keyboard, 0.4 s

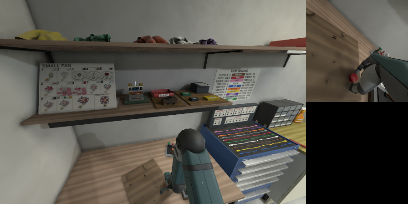R 104 845 454, 0 100 0, -11 0 99, 22, tips 15 21 124, 15 73 125, 7 43 74. Base. Camera 872, 0 39 92, 100 0 0

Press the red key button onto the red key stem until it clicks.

> f1 x4 thumb 0 5 -1 index 1 -4 0
